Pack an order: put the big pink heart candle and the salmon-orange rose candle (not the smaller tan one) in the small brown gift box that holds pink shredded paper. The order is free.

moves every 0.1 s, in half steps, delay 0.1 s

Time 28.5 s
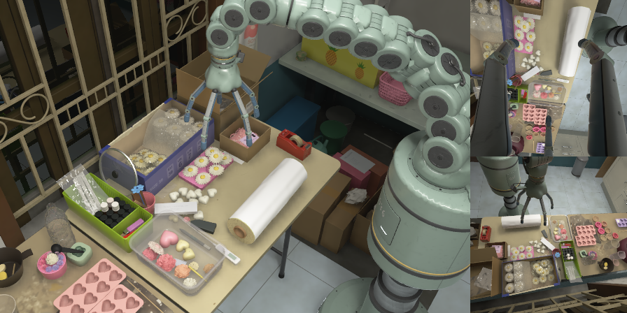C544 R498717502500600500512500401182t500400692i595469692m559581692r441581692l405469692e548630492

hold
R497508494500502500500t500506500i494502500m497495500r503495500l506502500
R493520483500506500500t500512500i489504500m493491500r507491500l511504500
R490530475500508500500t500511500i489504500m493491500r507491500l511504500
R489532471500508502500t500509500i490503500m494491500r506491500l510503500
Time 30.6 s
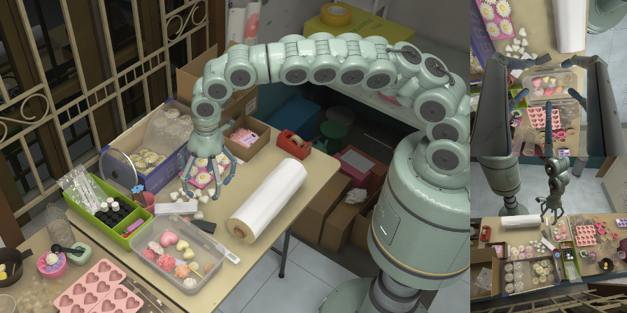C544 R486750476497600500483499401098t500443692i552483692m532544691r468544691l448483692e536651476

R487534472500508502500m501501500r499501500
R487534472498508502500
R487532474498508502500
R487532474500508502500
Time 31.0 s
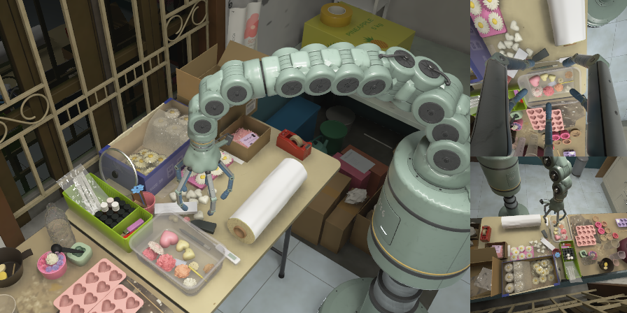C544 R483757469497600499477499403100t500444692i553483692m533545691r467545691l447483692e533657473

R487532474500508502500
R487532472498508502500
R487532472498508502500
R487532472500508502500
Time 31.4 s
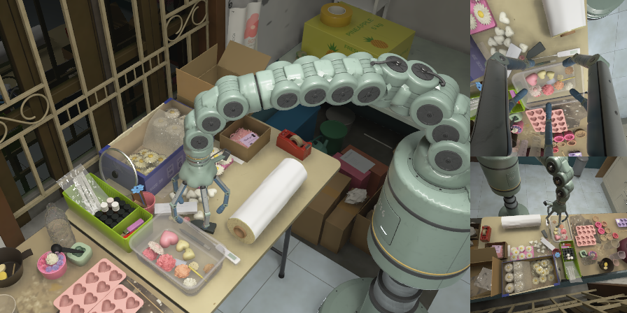C544 R480764464496600499471498404100t500444692i553483692m533545691r467545691l447483692e530664470

R489532473500508502500
R492530477500508502500
R493520485
R497508492500502502500
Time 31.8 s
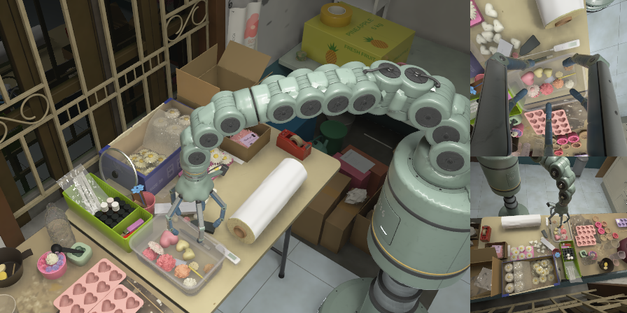C544 R479770459495600500466498406100t500444692i553483692m533545691r467545691l447483692e529669467

hold
hold
R498500498t500501500i499500500l501500500
R492500489498508500500t500506500i494502500m496495500r504495500l506502500
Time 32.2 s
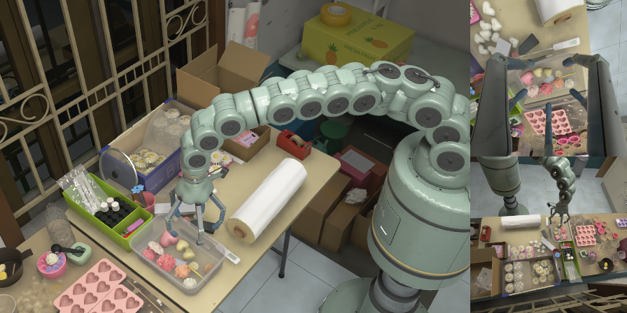C544 R478771458495600500466498406100t500444692i553483692m533545691r467545691l447483692e529669466

R486498478496516499500t500512500i489504500m493490500r507490500l511504500
R480498465494524499500t500512500i489504500m493490500r507490500l511504500
R476502455494528499500t500512500i489504500m493490500r507490500l511504500
R474502452494530501500t500512500i488504500m493490500r507490500l512504500
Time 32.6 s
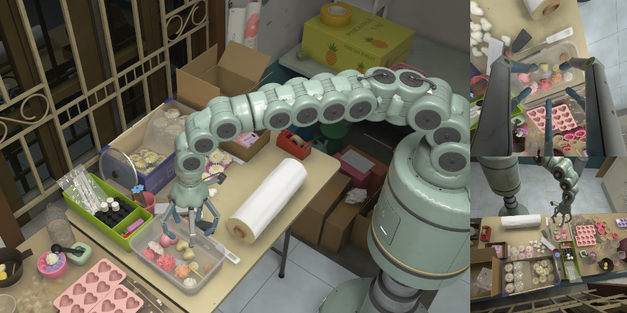C544 R474770451496600497451495413073t500458692i541487692m525535691r475535691l459487692e526674463

R475502458494528501500t500506500i494502500m496495500r504495500l506502500
R480500469494522501500t500512497i484505496m490486496r510486496l516505496
R488502480496514499500t500503500i498501500m499498500r501498500l502501500
R492500491498506500500t500508498i491503498m494492498r506492498l509503498
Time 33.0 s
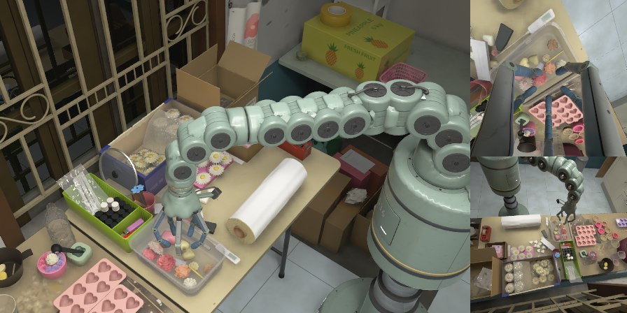C544 R470770444495600494437492423044t500471690i527491689m516522689r484522689l473491689e524681459

Rt500519494i476508492m485480492r515480492l524508492
R500498500t500498501i502499501m501502501r499502501l498499501
Ri509497503l491497503
hold
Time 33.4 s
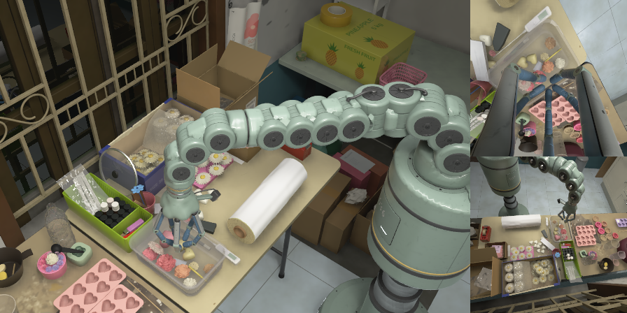C544 R470770443495600494437492423040t500472691i525492690m515521690r485521690l475492690e524681459

R500504500
R500514500e500520500
R500530500e500536500
R500544500e500546500
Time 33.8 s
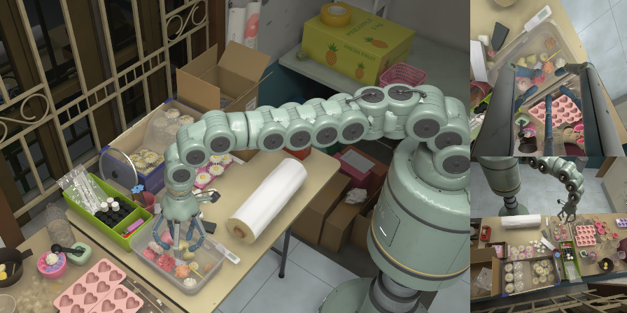C544 R470774443495600494437492423051t500468692i530490691m518525691r482525691l470490691e524685459

R500550500e500550500
R500550500e500550500
R500540502e500540500
R500524500
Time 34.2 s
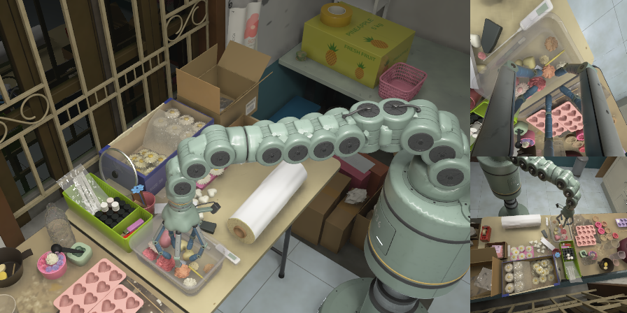C544 R470784443495600494437492423051t500468692i530490691m518525691r482525691l470490691e524695459

hold
hold
hold
hold
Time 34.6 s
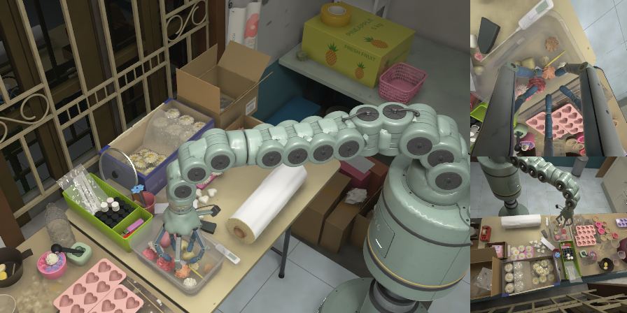C544 R470785443495600494437492423051t500468692i530490691m518525691r482525691l470490691e524696459

hold
R498522500502502498500
R498542500e494534487
R500554498
R502550502e493524485
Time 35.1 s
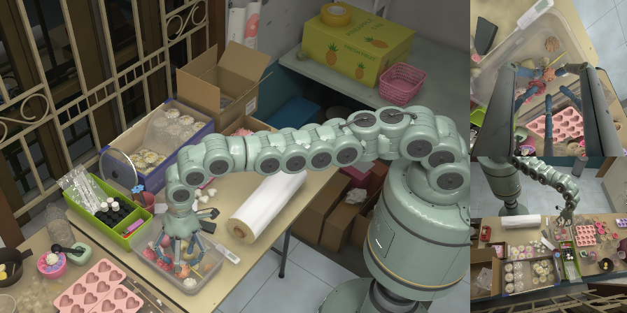C544 R470791444496600494436493424051t500468692i530490691m518525691r482525691l470490691e523703457

R502546498e495516485
R499534496e498510486
R500526500e499510492
R502522498e499504492
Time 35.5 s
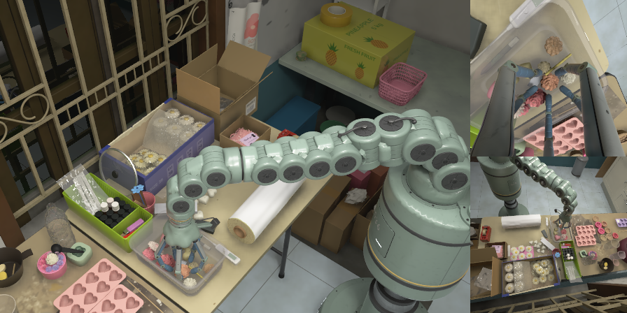C544 R470800444496600494436493424050t500469692i530490691m518525691r482525691l470490691e522707454

R502512498e499498492
hold
hold
hold
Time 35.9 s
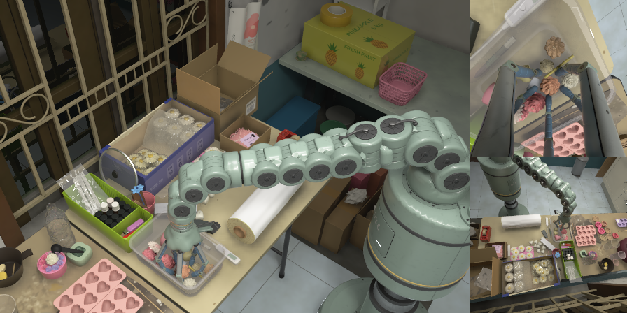C544 R470802443496600494436493424051t500468692i530490691m518525691r482525691l470490691e522707454

Rt500504499i498501500m499498500r501498500l502501500
Rt500506499i496501500m497496500r503496500l504501500
Rt500505500
Rt500504500i496501500m497496500r503496500l504501500
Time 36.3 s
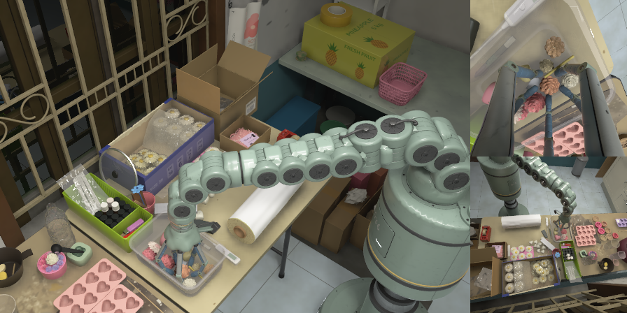C544 R470802443496600495436493424044t500473691i527491691m517523691r483523691l473491691e522707453

Rt500504500i496501500m500501500r500501500l504501500
Rt500499500i496501500l504501500
Rt500502499i498501499m497496499r503496499l503501499
Rt500506498i492503497m493491497r507491497l508503497
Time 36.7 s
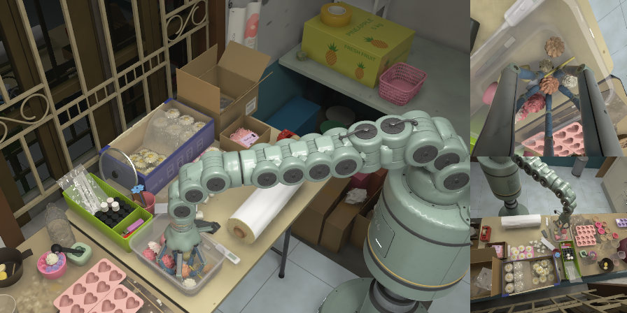C544 R470802443496600495436493424044t500473692i525492692m517523692r483524692l475492692e522707453

Rt500511497i486505495m490486495r510486495l514505495
Rt500512497i484505495m490486495r510486495l516505495
hold
Rm490486495r510486495l515505495
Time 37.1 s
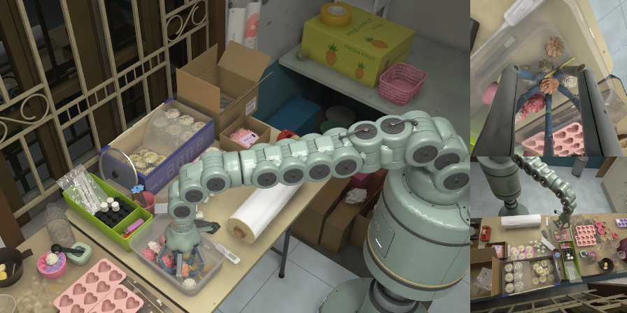C544 R470802443496600495436493424038t500476691i523492691m515521691r484521691l476492691e522707453

Rt500509497
hold
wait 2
R498500500
hold
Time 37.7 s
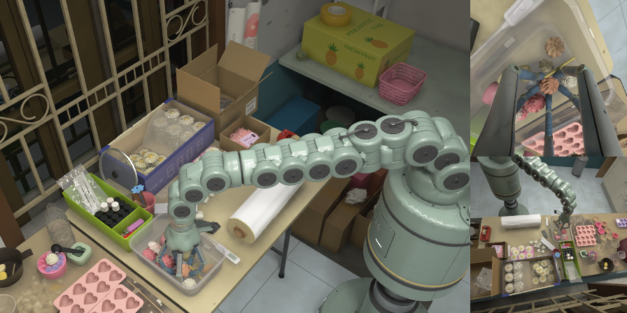C544 R470802443496600495436493424038t500477691i523492691m515521691r484521691l476492691e522707453

R498498498
R496494499
R496492499
R496486499e499510492
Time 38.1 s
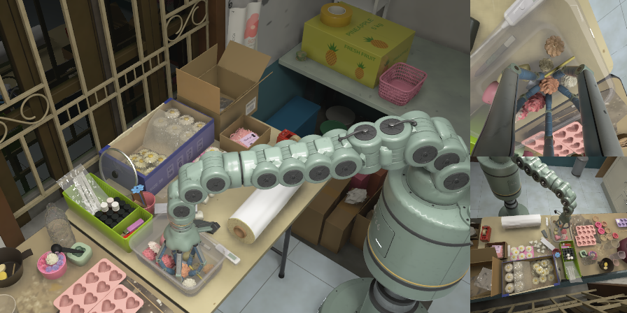C544 R470801443496600495436493424038t500477691i523492691m515521691r485521691l476492691e522708453

R498480498
R500470500
R500456500
R500438498
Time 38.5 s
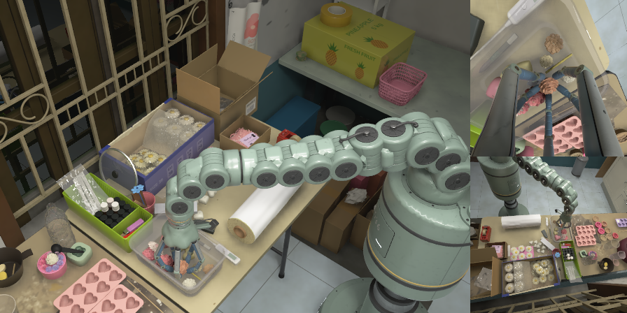C544 R469796443495600494436493424034t500478690i522493690m514519691r486520691l478493690e522701452

R502428500
R502430502
R500448500
R500472500
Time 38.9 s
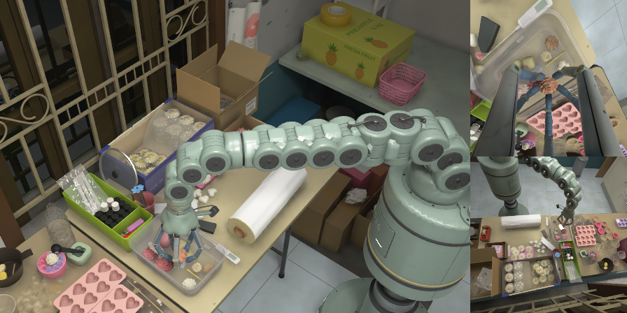C544 R469782443495600495436493424034t500478690i522493690m514519691r486520691l478493690e523689453

hold
hold
hold
R507494515500504500500
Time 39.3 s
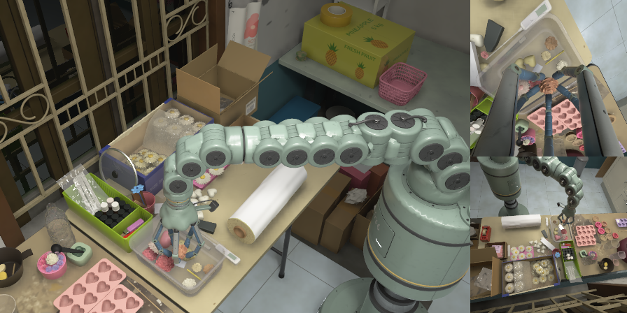C544 R469780443496600495436493424034t500478690i522493690m514519691r486520691l478493690e523689453

R514488532500510502500
R524480549501514504500e519430539
R530476560503518504500e530428546
R539474576503522504500
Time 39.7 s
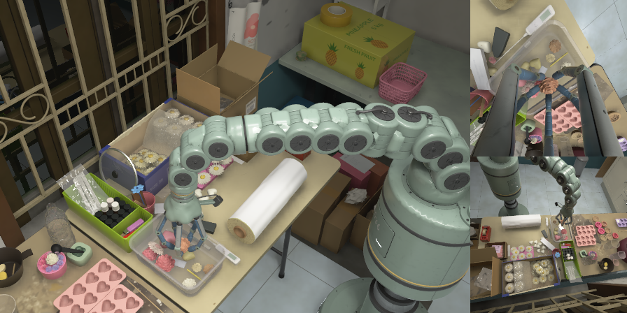C544 R473777451493600496430492429034t500478690i522493690m514519691r486520691l478493690e527676459

R542474582501524506500
R546476594501526506500
R547480596503528506500
R546486594503528506500
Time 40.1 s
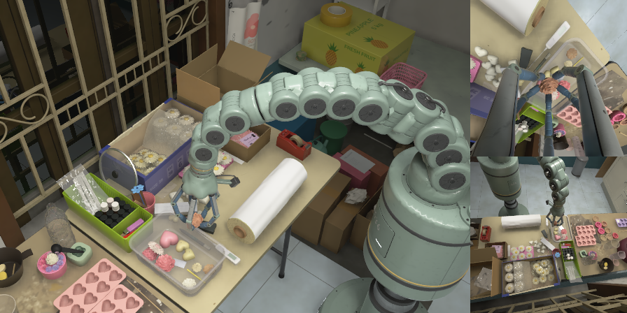C544 R482772470487599498418488443034t500478690i522493690m514519691r486520691l478493690e535661470

R548492593503528506500
R547496596503528506500i488504496r509487495l513504496
R547500596503528506500
R547500596503528506500
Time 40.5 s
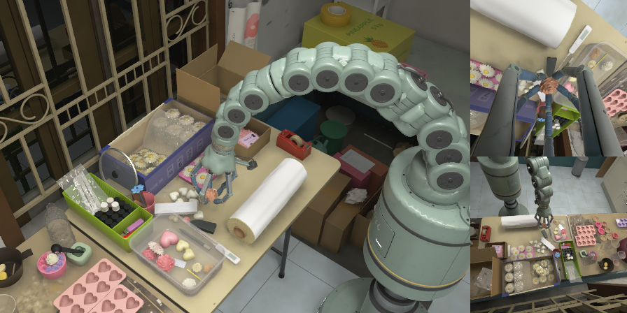C544 R491770491481598503409484461034t500478690i522493690m514519691r486520691l478493690e544656483

R547498596505528505500
R550502593503530506500
R545498596503528508500
R547500596503528506500
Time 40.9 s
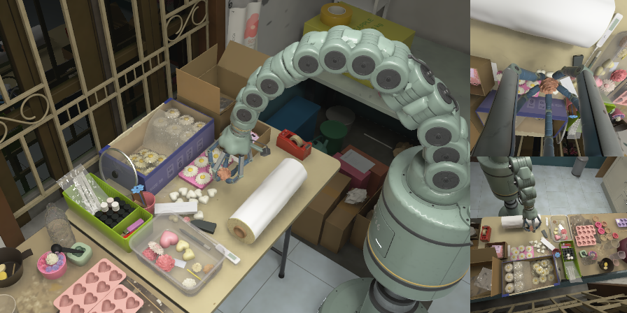C544 R501770512477597509404479481034t500478690i522493690m514519691r486520691l478493690e552653495

R546502594503528506500
R546504594503526506500
R547506596505524505500
R546510594505522505500
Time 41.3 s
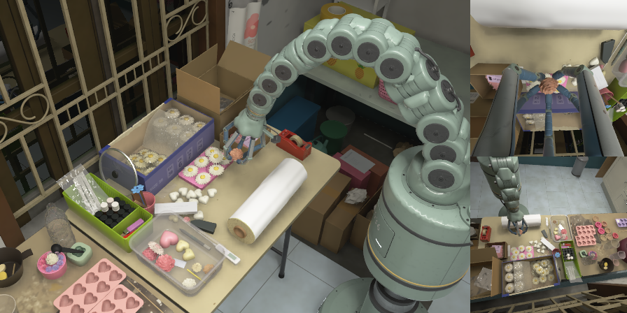C544 R511771533474596515403474500034t500478690i522493690m514519691r486520691l478493690e559653508

R546514592503518506500
R546518590503514504500
R541518584502512502500
R534516571502508502500
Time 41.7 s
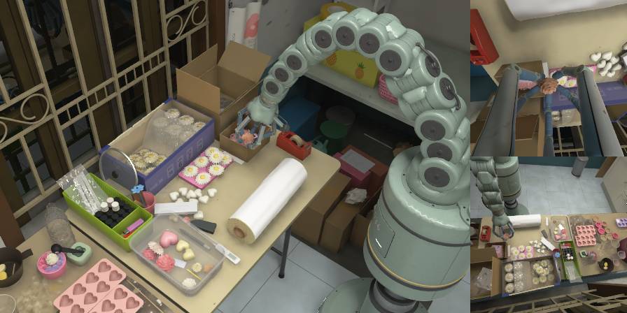C544 R520774553473594519405471512034t500478690i522493690m514519691r486520691l478493690e566657522

R525512553502506502500i488503496r508487494l512504496
R516508534i488503496r508486494
Ri488503496r508486494
Ri488503496m490488495r508487495
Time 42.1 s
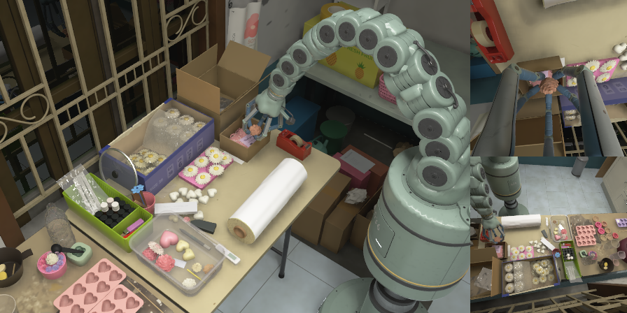C544 R525776564473594521406470515034t500478690i522493690m514519691r486520690l478493690e570660528

Ri488503496m490488495r508487495
Ri488503496m490488495r508487495
R497506507i488503496m490488495r508487495
R487516518500498500500i488503496m490488495r508487495
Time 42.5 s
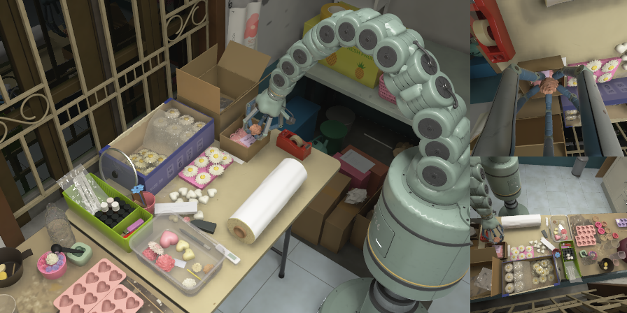C544 R525776564473594521406470515034t500478690i522493690m514519691r486520690l478493690e569660528

R478530528i488503496m490488495r508487495
R473540533500498502500i488503496m490488495r508486495
R469544534502498502500i488503496m490488495r508486495
R470548527i488503496m490488495r508486495
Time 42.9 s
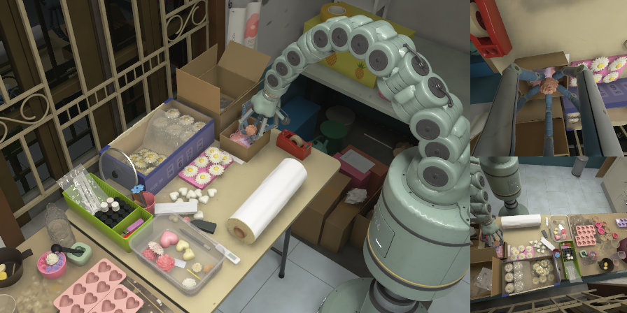C544 R520784570473594520406470514034t500478690i522493690m514519691r486520691l478493690e565670532

R471540521i488503496m490488494r508486494
R478532514i488503496m490488494r508486494
R484526511i488503497m490488495r508486495
R485524509t500508497i488503496m491489495r508486495
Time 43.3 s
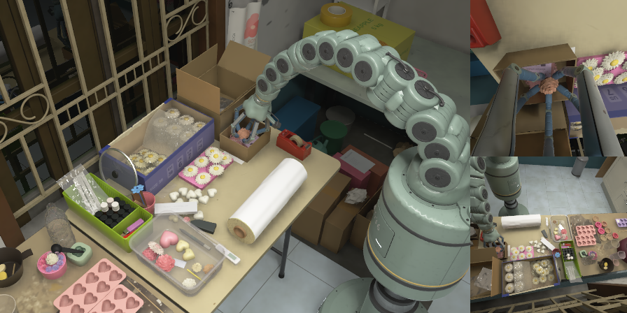C544 R514792574473594520405470513034t500478690i522493690m514519690r486520690l478493690e561680533

R488516510i488502496m491489495r508486495
R493508505i488502496m491489495r508486495
Rt500505498i493501498m494493497r505492497l507502498
Rt500501500i499500500m499499500r501499500l501500500
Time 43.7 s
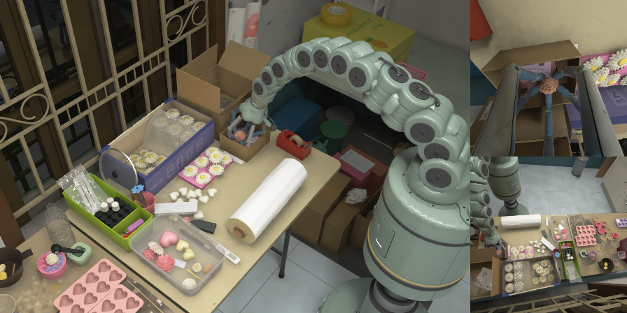C544 R512795576473594521406470513034t500478690i522493690m514519690r486520691l478493690e559682534

Rt500499500i501500500m500501500r500501500l499500500
Rt500498500i501500500m501501500r499501500l499500500
Rt500498500i502499500m501501500r499501500l498499500
Rt500497500i502499500m501502500r499502500l498499500
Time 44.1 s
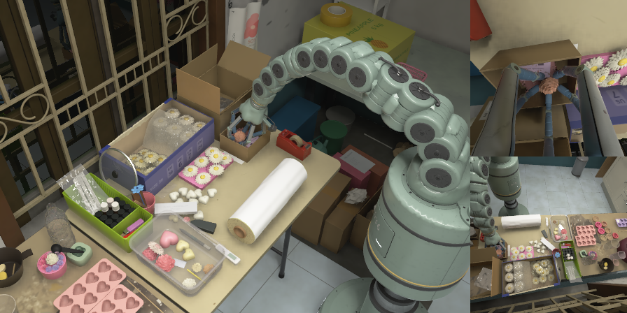C544 R512795576473594521406470513038t500476690i523492691m515521691r484522691l476492691e559682534

Rt500495500i503499500m502503500r498503500l497499500
Rt500494501i503499500r499502500
Rt500494501i503499500r499501500l498499500
Rt500494501m501501500
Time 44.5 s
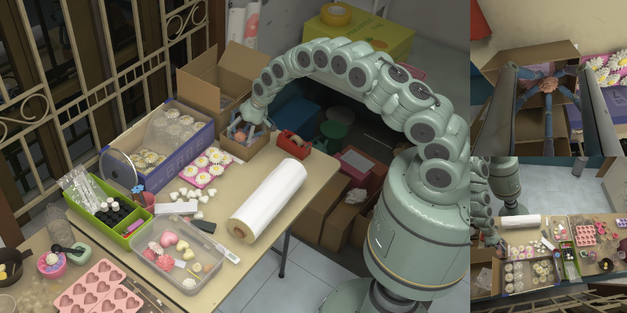C544 R512794576473594521406470513045t500472690i527491691m517524691r483524691l473491691e559682534

Rt500495501
Rt500495501i501500500l499500500
Rr499501500
hold
